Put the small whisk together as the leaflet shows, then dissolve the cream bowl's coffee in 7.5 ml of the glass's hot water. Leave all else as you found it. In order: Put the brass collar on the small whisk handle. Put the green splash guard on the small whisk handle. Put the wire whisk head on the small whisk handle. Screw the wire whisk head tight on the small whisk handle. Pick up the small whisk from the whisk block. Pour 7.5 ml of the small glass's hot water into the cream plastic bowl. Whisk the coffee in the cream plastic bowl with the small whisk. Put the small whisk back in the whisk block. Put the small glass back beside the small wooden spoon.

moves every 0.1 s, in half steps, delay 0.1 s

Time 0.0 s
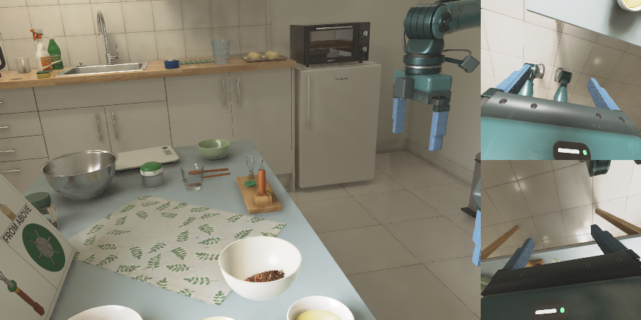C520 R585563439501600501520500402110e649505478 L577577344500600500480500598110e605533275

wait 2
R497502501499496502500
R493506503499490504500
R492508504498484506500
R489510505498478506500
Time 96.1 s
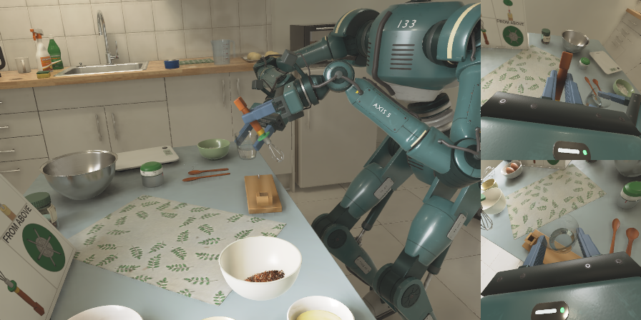C520 R502582498443557441428500569058e522548604 L501554463409539511512500599016e609575435

B514529512
B516531513
B518533515
B518535515
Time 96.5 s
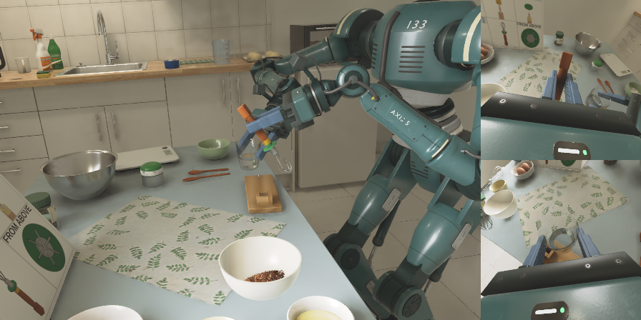C520 R503582477446557439425500566058e518548584 L504554443408539507508500600016e613575419

B518536516
B519537516
B519537516
B518537516
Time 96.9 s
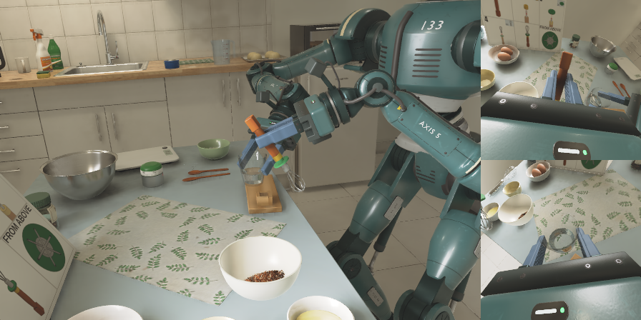C520 R506582452449557436422500562058e515548560 L508554418408539503503500600016e618575400

B518535515
B517534514
B516532514
R502498501 B515529513
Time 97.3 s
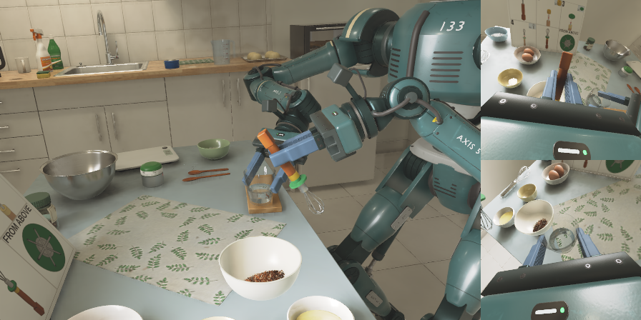C520 R509582430452557434419500559058e514548538 L513554395408539499498500600016e623575382

B513526511
B512523510
B510519508
B508515507
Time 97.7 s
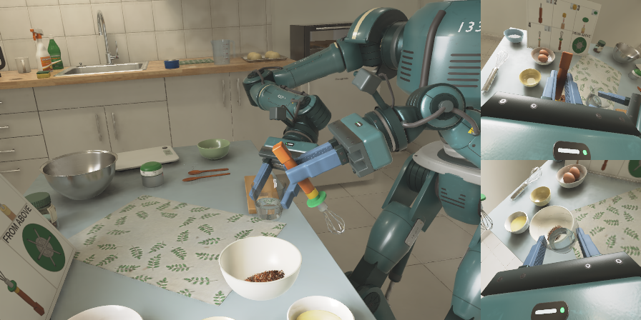C520 R512582414454557432417500556058e513548523 L517554380408539496495500600016e627575371

B506511505
B504507503
hold
hold
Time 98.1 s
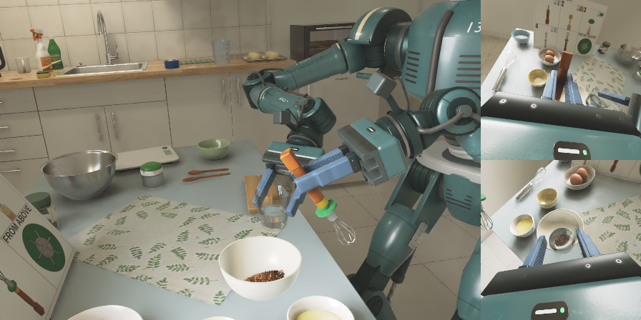C520 R513582409455557432417500555058e513548518 L518554375408539495494500600016e629575367

hold
hold
hold
R495504494509500494500
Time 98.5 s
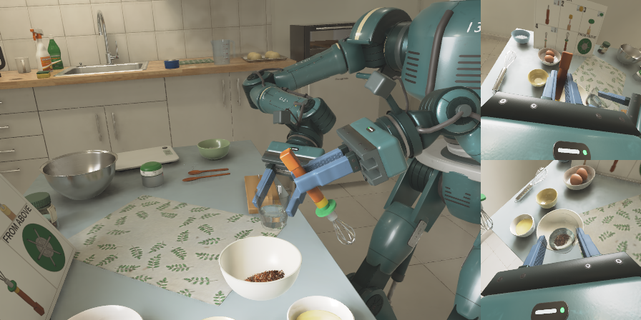C520 R513582409455557432417500555058e513548518 L518554375408539495494500600016e629575367

R490508486519500486500
R491508482523500484500
R491508484523500484500
R492508490523500484500
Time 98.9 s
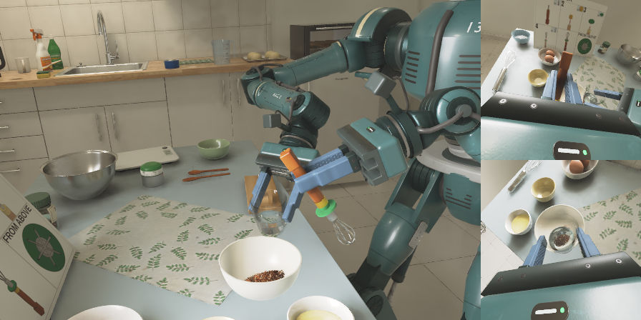C520 R510584406462572442417500555058e512543510 L518554375408539495494500600016e629575367

R494508491522500486500
R496506492522500486500
R496506495522500486500
R499506497522500486500
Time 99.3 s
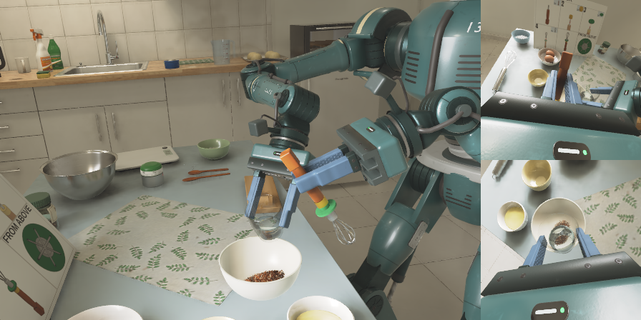C520 R509586404471585456417500555058e512539503 L518554375408539495494500600016e629575367

R502506501522500486500
R502506501519500486500
R502506504519500486500
R503504502521500487500
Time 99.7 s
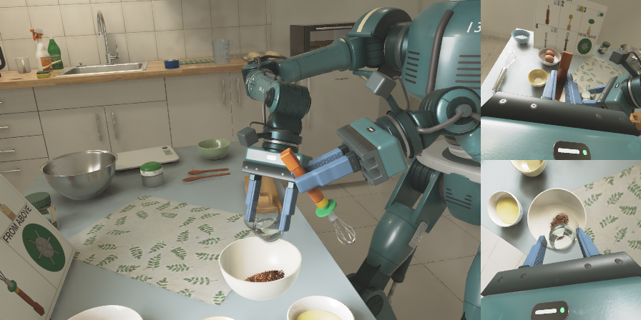C520 R509588405481594470417500555058e513537496 L518554375408539495494500600016e629575367

R503502502518500488500
R502502501510500492500
R500500500504500498500
hold
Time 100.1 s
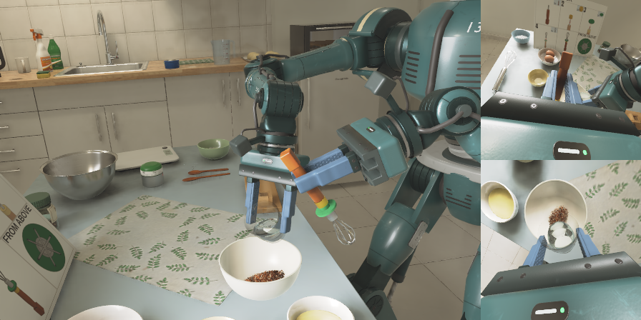C520 R510588405486597479417500555058e514536492 L518554375408539495494500600016e629575367

hold
hold
R501502503505500496500
R501504503513500492500
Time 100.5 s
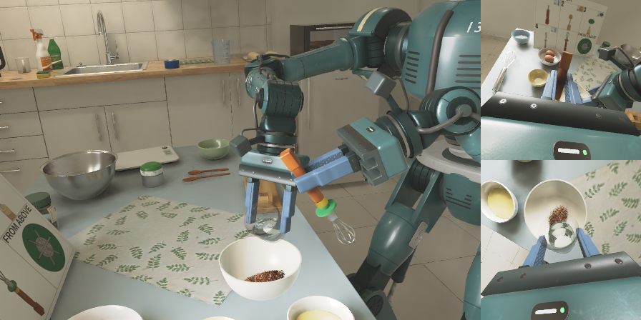C520 R510589405488597481417500555058e514536491 L518554375408539495494500600016e629575367

R500504500514500490500
R500502500513500492500
R502502501510500492500
R502502501509500494500
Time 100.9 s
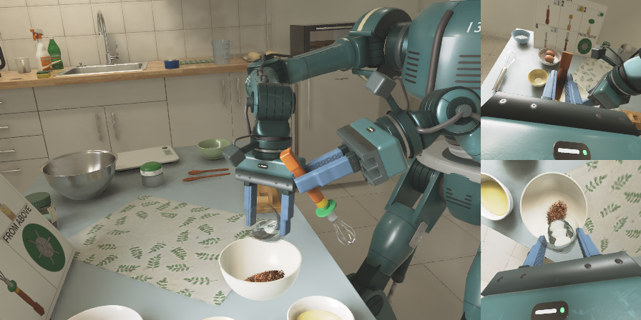C520 R510590405494599491417500555058e516535486 L518554375408539495494500600016e629575367

R500502500509500494500
R500500500509500494500
R502500501508500496500
R500500500508500496500
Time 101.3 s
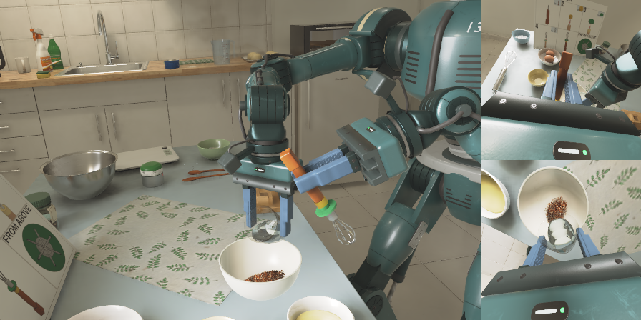C520 R510590406499600497417500555058e518535482 L518554375408539495494500600016e629575367

R500500500509500494500
R501498498509498494500
R500496500508500496500
R500494500508500496500
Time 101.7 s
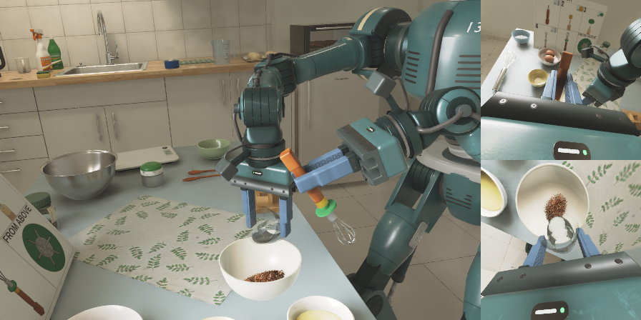C520 R510590405503600504416500555058e520534478 L518554375408539495494500600016e629575367

R500496500508500496500
R501496498506500495500
hold
hold
